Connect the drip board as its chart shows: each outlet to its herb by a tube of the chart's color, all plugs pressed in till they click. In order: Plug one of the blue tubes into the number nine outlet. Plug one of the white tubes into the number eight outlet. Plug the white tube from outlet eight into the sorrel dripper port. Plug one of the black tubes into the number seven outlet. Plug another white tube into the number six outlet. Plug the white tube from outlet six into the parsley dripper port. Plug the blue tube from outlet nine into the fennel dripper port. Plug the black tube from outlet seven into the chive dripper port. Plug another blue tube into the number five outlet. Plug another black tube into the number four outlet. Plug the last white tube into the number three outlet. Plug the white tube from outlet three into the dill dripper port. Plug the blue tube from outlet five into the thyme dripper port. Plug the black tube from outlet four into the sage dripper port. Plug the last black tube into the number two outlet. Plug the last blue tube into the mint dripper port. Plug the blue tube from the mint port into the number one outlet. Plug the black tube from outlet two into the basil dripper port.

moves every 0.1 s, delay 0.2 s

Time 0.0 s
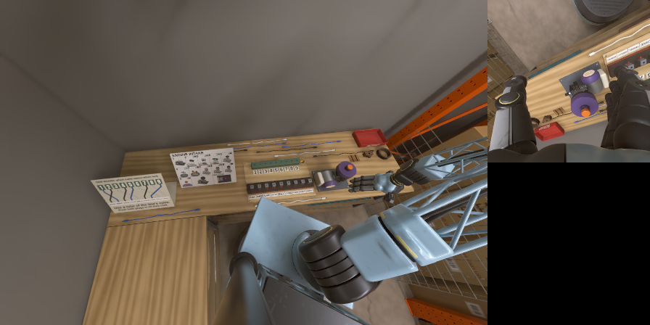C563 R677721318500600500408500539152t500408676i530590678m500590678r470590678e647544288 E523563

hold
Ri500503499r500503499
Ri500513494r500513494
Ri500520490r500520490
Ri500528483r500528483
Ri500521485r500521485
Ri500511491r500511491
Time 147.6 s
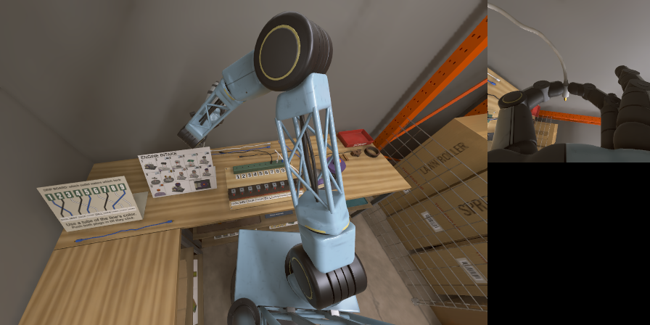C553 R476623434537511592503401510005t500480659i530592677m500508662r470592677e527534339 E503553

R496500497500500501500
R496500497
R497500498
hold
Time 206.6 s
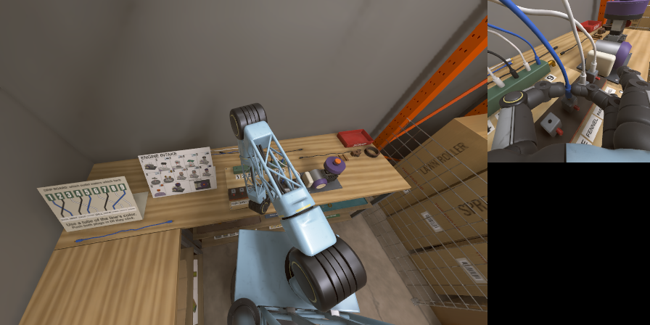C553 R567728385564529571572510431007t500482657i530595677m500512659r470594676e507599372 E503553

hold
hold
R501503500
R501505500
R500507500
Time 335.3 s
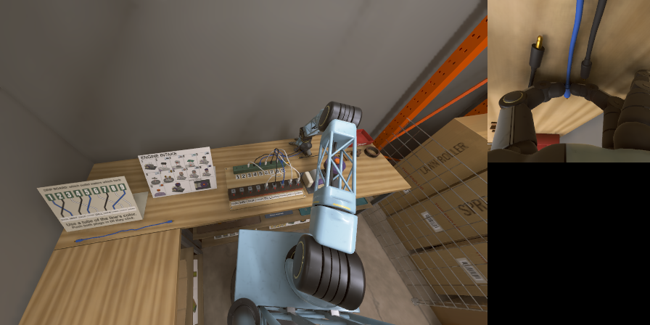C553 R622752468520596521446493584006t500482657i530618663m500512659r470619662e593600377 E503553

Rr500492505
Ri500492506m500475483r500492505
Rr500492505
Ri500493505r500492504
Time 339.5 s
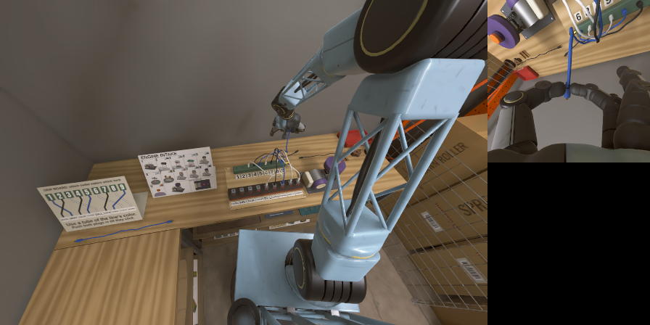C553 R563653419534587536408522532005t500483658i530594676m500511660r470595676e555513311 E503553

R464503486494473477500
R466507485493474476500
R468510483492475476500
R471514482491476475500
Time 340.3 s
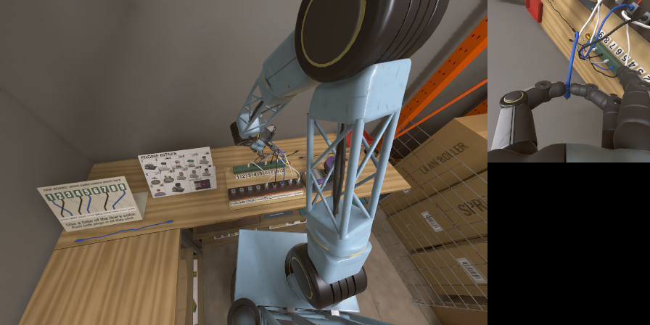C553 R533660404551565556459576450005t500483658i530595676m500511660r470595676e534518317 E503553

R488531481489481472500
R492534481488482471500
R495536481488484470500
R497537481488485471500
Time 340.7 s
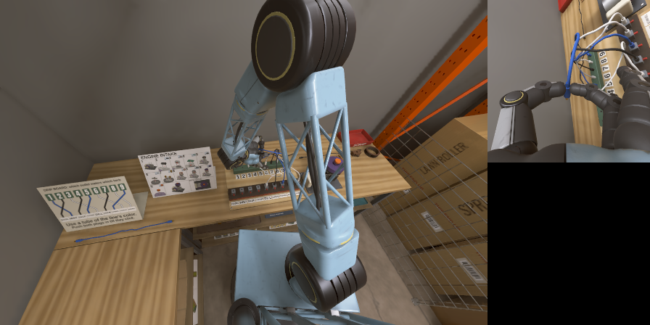C553 R528670397557553563503575434005t500483658i530595676m500511660r470595676e523526326 E503553

R499536482488487472500
R501536482488489473500
R501537482489490475500
R500538483489492476500
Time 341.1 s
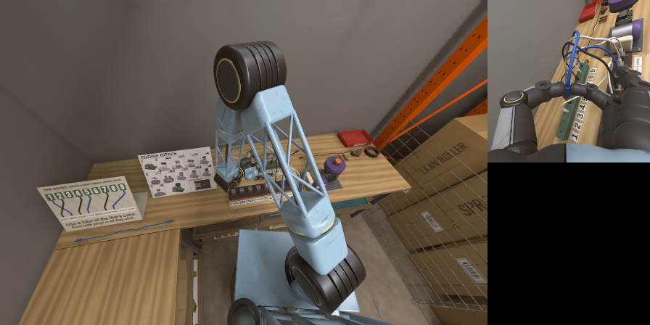C553 R526686389562539568548550428005t500483658i530595676m500511660r470595676e504544339 E503553

R500540484490493478500
R500541485491494480500
R501541489494496485500
R500539493497498492500
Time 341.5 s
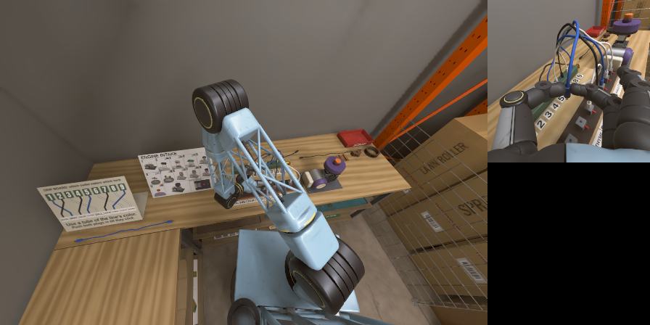C553 R527702382565527571570516430005t500483658i530595676m500511660r470595676e486568346 E503553

R500532496498500497500t500516491m500475483r500499500
R501523498t500512493i500498501m500480487r500497501
R501513499t500509495i500497501m500484490
R500505500t500508496i500498501m500487492r500499501
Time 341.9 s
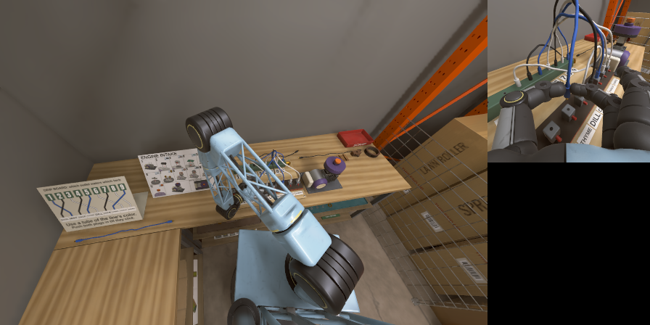C553 R527718378566521572574500433005t500483658i530595676m500512660r470594676e476589349 E503553

hold
Ri500501500r500501500
hold
hold
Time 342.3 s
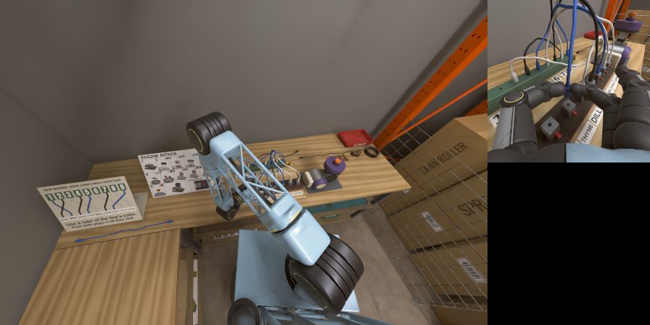C553 R527722378566522572574500432006t500483658i530593677m500512660r470593677e476593350 E503553

R501505497
R501510495
R501510497
R501506500
R501504501
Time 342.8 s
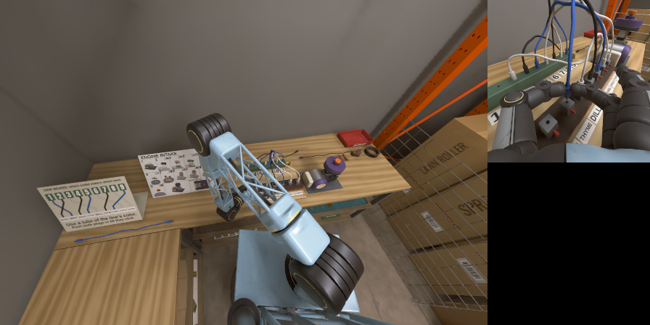C553 R527724377566522572574500432006t500483658i530594677m500512660r470593677e475595351 E503553

R500504500
R500503500
R501503500
hold
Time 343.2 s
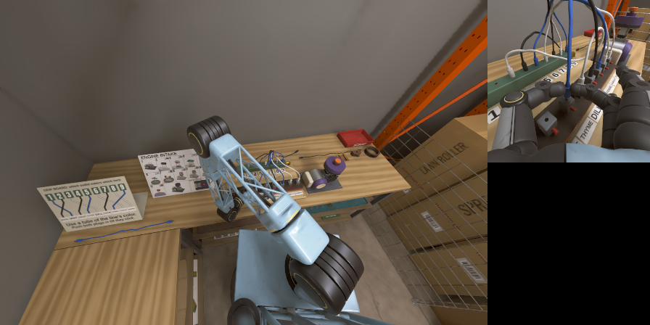C553 R527727377566522572574500432006t500483658i530594677m500512660r470593677e474598351 E503553

Ri500501499m500486492r500501499
Rt500510495m500483490
Rt500512493m500481488
R500501500t500514492m500477485r500501500
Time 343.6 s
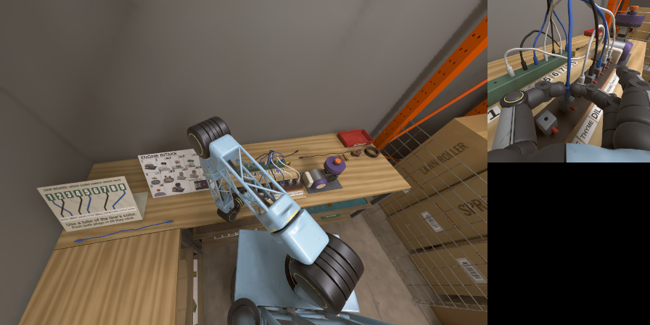C553 R527727377566522572574500432006t500483658i530594677m500511660r470593677e475599351 E503553

R500503500t500516491m500475483
R500505499t500517490m500474482
R500506499
R500507500
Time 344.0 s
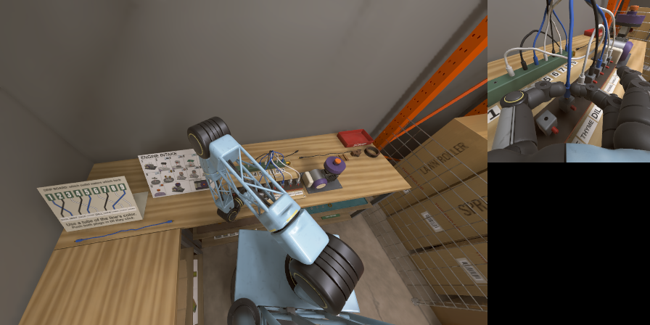C553 R527728377566522572574500432005t500483658i530594676m500511660r470595676e474599351 E503553

R500508500
R500509500
hold
hold
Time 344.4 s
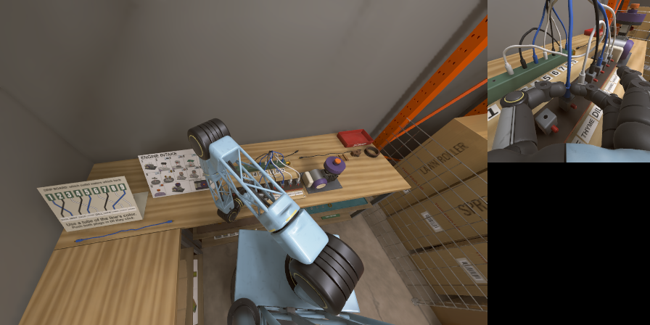C553 R527729377566522572574500432005t500483658i530594676m500511661r470595676e474601352 E503553

R500504500
R500502499
hold
hold
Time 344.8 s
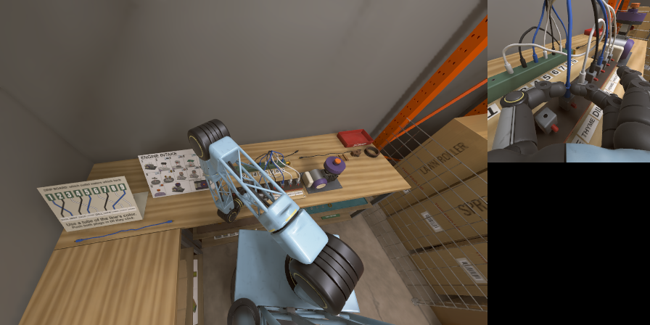C553 R527730378566522572574500432005t500483658i530594676m500512661r470595676e474601352 E503553

hold
R500502500
R500501500t500509495m500485491
R500500499t500501500m500498500
R501499499t500499500m500501500
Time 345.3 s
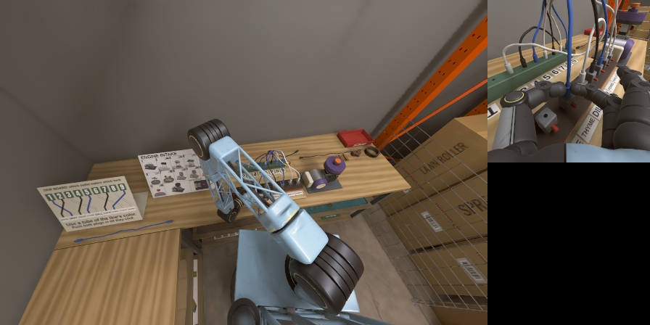C553 R527730377566522572574500432005t500483658i530594676m500512661r470595676e474601352 E503553

hold
Rt500499499
Rm500501500
R497499496t500495500m500505500
R489497488t500492500i500514493m500511499r500515492
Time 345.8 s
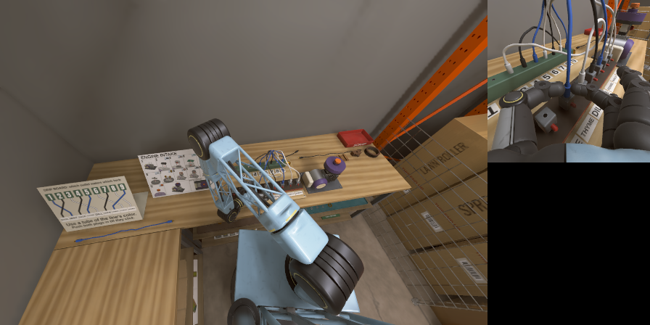C553 R527729377566522572574500432009t500481658i530594676m500513661r470595676e474601351 E503553

R479493478t500491500i500520489r500520489
R470489467t500496500r500520488
R470478467501500501500i500515489m500502500r500516489
R480461477502501504500t500501500i500512491r500511491
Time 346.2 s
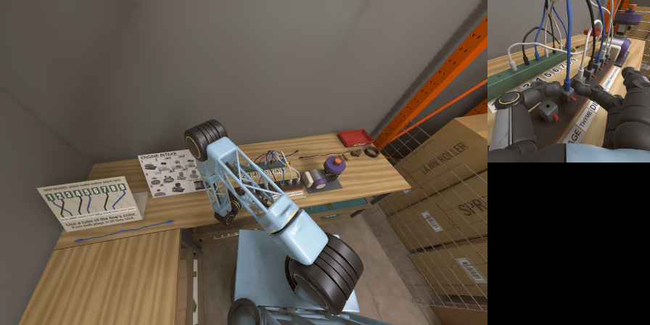C553 R522728372566522572574500433024t500475658i530606671m500521660r470606670e471600348 E503553

R491451489503502508500i500509493r500507494
R503450501505503511500t500501500i500505496
R510454510506504512500i500502498r500502498
R512457514507505513500
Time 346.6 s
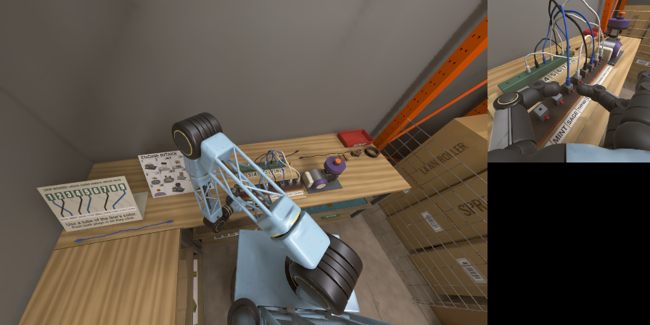C553 R513713362565525572573506432027t500474658i530622659m500523660r470622659e470583341 E503553

R514459515507505515500
R515460516507505515500
R516462516507505516500
R516463516507506516500
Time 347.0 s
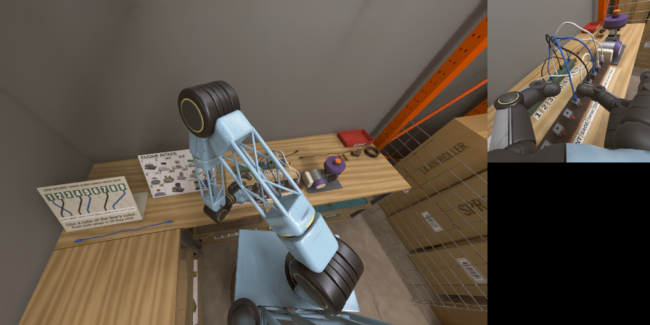C553 R518694367563531571565527429026t500474658i530624657m500523660r470624657e485558337 E503553

R516463517507507517500
R516463517507508517500
R518464519507508518500
R519466521508509519500
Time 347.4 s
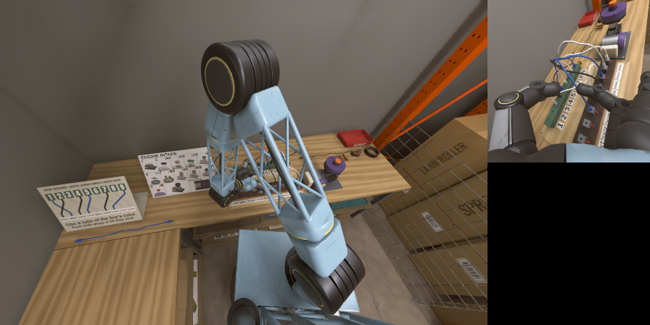C553 R524678374561540569549549428026t500474658i530624657m500523660r470624657e505536330 E503553

R522466523508510520500
R527466530509512523500
R533466536510515527500
R538472541510518529500
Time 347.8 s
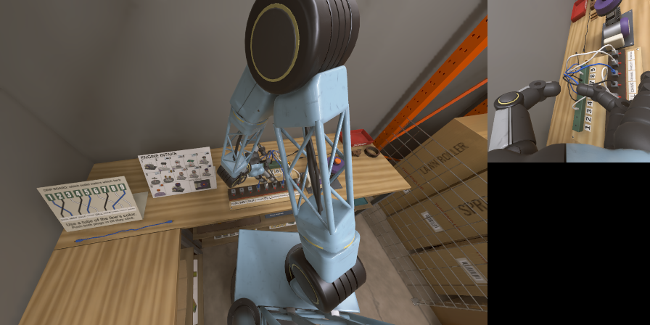C553 R532663383558549565522568430026t500474658i530624657m500523660r470624657e525520317 E503553

R540478544509519529500
R541486546509520528500
R543492547509522528500
R543497547508523527500
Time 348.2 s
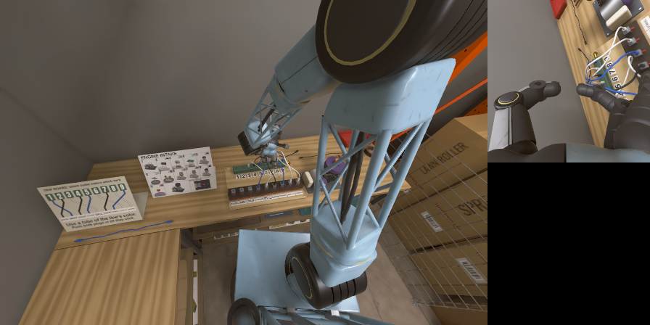C553 R548651401551563559473577442026t500474658i530624657m500523660r470624657e543510304 E503553

R543502547507524526500
R543508547506525525500
R543515548506525525500
R542523547505526524500
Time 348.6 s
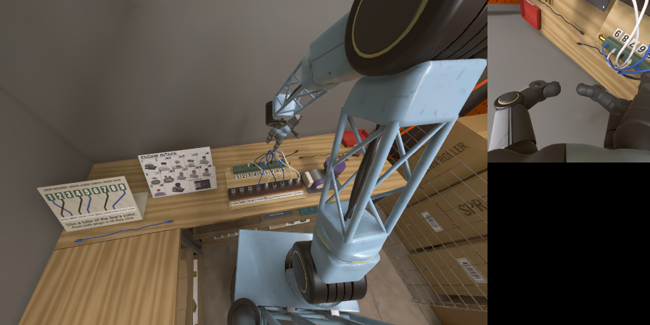C553 R569650423541577549423558474026t500474658i530624657m500523660r470624657e554513313 E503553

R540531544504527523500
R537539541502526521500
R533544537502525519500
R530549533501525517500
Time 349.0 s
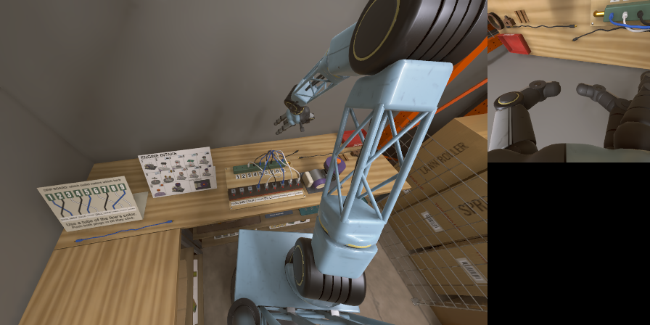C553 R584659441532585541405531508026t500474658i530624657m500523660r470624657e565521327 E503553

R527552529500523516500
R525555528500521514500
R523557526500520512500
R518561521499518510500
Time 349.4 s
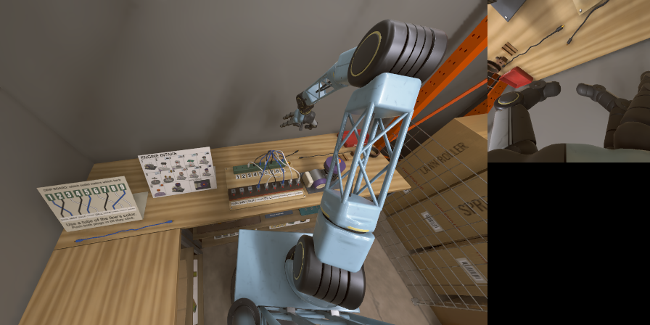C553 R598678456522592531411506545026t500474658i530624657m500523660r470624657e580539346 E503553

R512565515499514508500
R506567508499509506500
R501567502500504503500
R498560499
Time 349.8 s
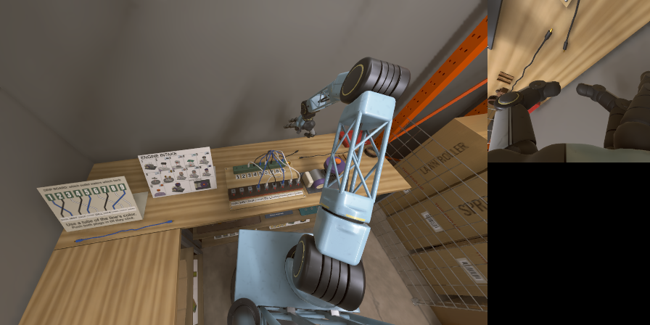C553 R607707466515596524428494569026t500474658i530624657m500523660r470624657e591566363 E503553

R497550498
R496538498
R497529498
R498518499
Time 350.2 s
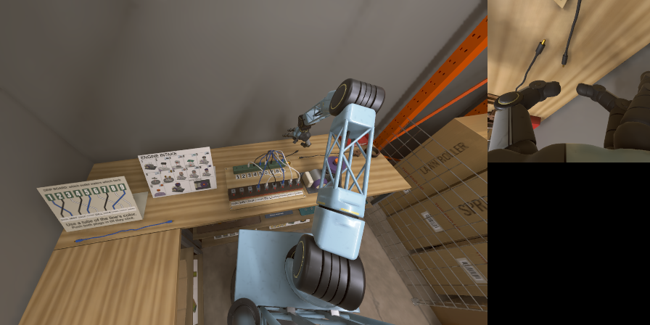C553 R608728466514596524429493570026t500474658i530624657m500523660r470624657e592577369 E503553

R499509499
hold
R499500499
hold
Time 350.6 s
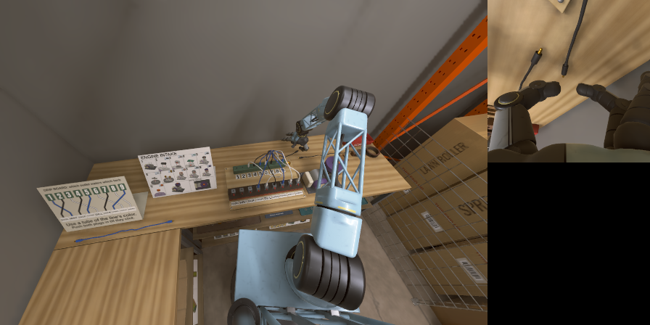C553 R607736466514596524429493570026t500474658i530624657m500523660r470624657e591583372 E503553

hold
hold
R501513499
R502527499
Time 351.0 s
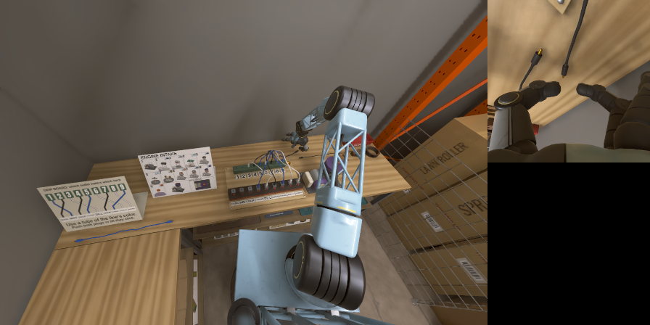C553 R607736466514596524429493570026t500474658i530624657m500523660r470624657e591583372 E503553

R502533499500500499500
R502529499
R500522499
R500515500500499500500
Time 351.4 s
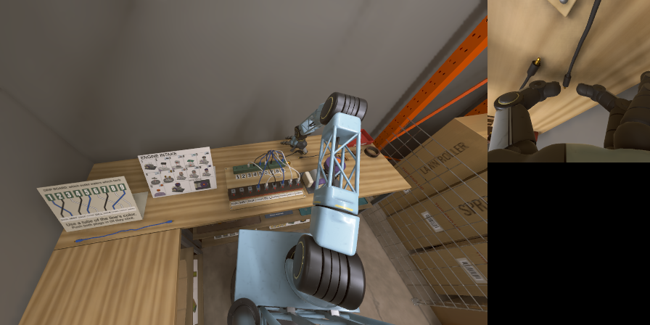C553 R607747465515596524429493570026t500474658i530624657m500523660r470624657e590590375 E503553

R500508500
hold
hold
Rt500502501m500497500
